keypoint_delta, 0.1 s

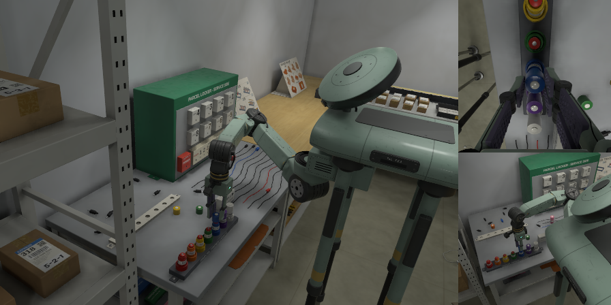R 14 750 1053, 0 100 0, -88 1 48, 27. Base. Camera 857, 3 43 90, 100 -8 0

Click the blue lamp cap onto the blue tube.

R500516500493500504507499496 B500500500
